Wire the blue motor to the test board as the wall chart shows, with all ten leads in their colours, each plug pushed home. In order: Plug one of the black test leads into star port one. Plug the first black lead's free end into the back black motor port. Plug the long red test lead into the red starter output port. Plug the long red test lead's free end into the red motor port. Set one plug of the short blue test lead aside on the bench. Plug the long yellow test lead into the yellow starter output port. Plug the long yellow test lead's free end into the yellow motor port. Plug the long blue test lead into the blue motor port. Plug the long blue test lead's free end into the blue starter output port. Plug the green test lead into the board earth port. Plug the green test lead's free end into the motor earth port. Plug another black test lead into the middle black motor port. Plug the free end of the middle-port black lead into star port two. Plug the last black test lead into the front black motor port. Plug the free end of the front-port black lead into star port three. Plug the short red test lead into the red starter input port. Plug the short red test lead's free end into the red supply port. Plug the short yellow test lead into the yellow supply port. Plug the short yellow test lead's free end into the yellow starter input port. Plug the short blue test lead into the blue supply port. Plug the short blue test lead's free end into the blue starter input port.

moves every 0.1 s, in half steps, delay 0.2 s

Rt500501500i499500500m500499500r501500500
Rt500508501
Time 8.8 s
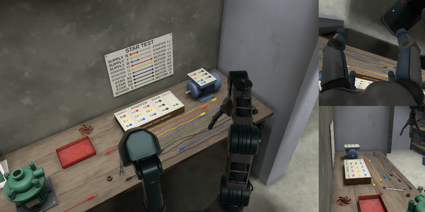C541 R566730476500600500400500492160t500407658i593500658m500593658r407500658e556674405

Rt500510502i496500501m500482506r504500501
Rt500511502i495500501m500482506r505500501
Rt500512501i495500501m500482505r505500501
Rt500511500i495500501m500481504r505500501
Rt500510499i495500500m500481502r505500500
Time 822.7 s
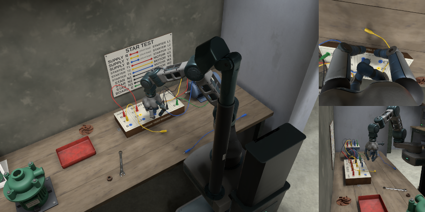C541 R474775547503600507401502510000t500465657i520500658m500476598r480500658e530676517

R520554501493466502500
R514542502495474503500
R508528499496482502500
R506512499
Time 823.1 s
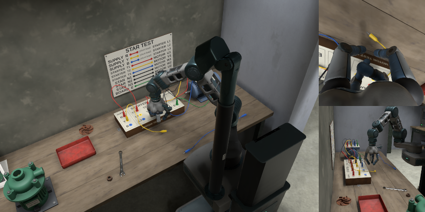C541 R478787546501600501401501484000t500465657i520500658m500476598r480500658e530679520

R503504500
hold
hold
hold
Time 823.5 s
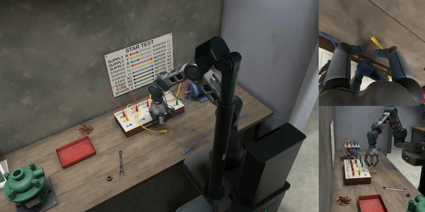C541 R480790546500600500403500476000t500465657i520500658m500476598r480500658e530680521

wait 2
R506512490501500496500
R514526477504500493500
R517542467502500491500e486516488
R517548467502500491500
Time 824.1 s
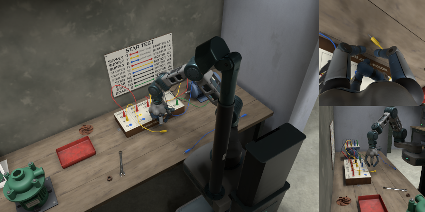C541 R480791545501600500403501476000t500465657i520500658m500476598r480500658e530680521

R511542481502500494500
R502530491
R501520498
R502514501
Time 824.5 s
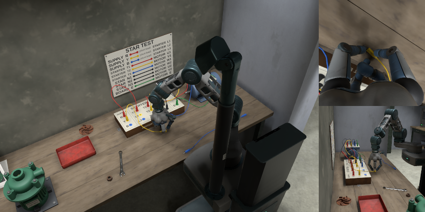C541 R483800540507600502403507476000t500465657i520500658m500476598r480500658e526684519

R500512500
R500510500
Rt500500501
R500506500
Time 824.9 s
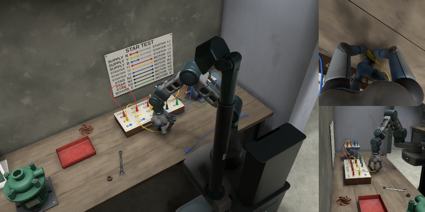C541 R484804539507600502403508476000t500465657i520500658m500476598r480500658e524686520

Rt500499502i499500500
hold
Rt500498502
R500508500t500497502
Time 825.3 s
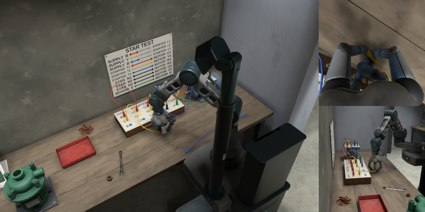C541 R484804540508600502403508476000t500466658i520500658m500476598r480500658e524686520

Rt500492501i496500500r507500500
Rt500489500r513500495
Rt500487499r514500494
Rt500496499i498500500r516500491
Rt500504499i497500500r515500491
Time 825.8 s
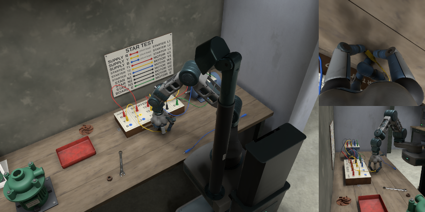C541 R483804539508600502403508476000t500459659i517500657m500476598r485500657e523686520

Rt500508500i495500500r515500491
Ri493500499r515500490
Ri491500498r515500490
Ri489500497
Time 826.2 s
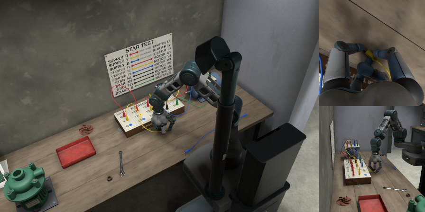C541 R483804540507600502403507476000t500458658i518500658m500476598r492500653e524686520

Ri487500495
Ri486500493
Ri487500493
Ri488500494
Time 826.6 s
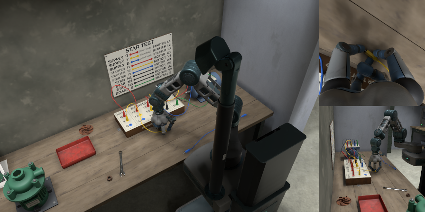C541 R483803540507600502403507476000t500461658i518500660m500476598r493500652e524685520

R501506498i487500493
R501490498i486500493
R500472500i485500492
R499458502i484500492
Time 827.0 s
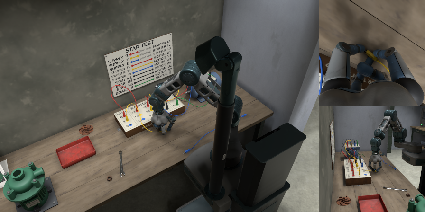C541 R483804540507600502403507476000t500461658i518500659m500476598r493500652e524686520

R499456502
R500474500
R500490500
hold
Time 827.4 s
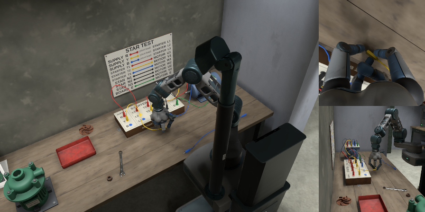C541 R483796540507600502403507476000t500461658i520500659m500476598r495500651e527682519

hold
Rt500511500i494500498r511500494
Rt500512502i491500496r514500490
Rt500510503i487500494
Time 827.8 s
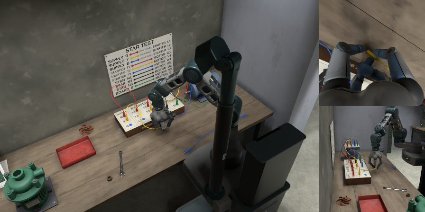C541 R483795540507600502403507476000t500461658i520500659m500476598r495500651e528681518

Rt500510503i483500493r512500491
Rt500510502i483500493r511500492
Rt500516498r511500491
Rt500524490i483500492r510500492
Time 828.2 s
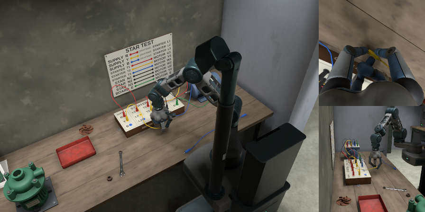C541 R483795540507600502403507476000t500472662i523500660m500476598r499500648e528681518

Rt500509493
Rt500492498
Rt500496497r507500495
Rt500498500
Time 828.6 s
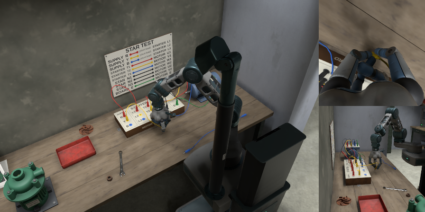C541 R483795540507600502403507476000t500488658i524500661m500476598r502500645e528681518

hold
Rt500501501
R500492500502506501500
R500482500505514504500
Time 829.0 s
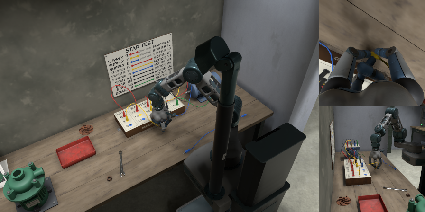C541 R483795540507600502403507476000t500483657i524500661m500476598r502500645e528681518

R501468498508524506500
R500456500509532508500
R500450500508536509500
R497446503507536511500
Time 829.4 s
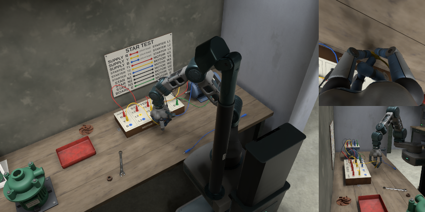C541 R483790540504600505401505489000t500484657i524500661m500476598r502500645e530679517

R496444505507536511500
R494444508507534511500
R487448513507534511500
R479452516507534511500
